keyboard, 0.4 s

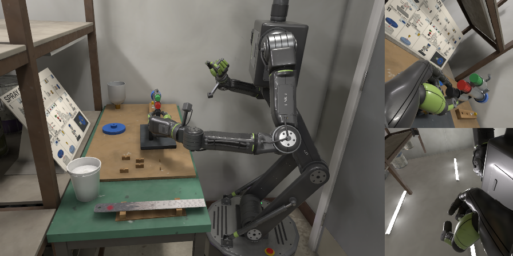R 83 228 1293, -67 -70 -24, 42 -10 -90, 5, tips 18 33 106, 18 62 108, 7 44 74, -10 40 66, -21 39 59. L -114 387 1012, -16 0 99, 99 -1 16, 11, tips 15 -29 125, 15 -65 126, 7 -45 69, -10 -41 62, -21 -40 56. Base. Camera 534, 2 40 92, 100 -4 0

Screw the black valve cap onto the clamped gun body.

L> x11 thumb -2 -8 -2 index 1 9 -1
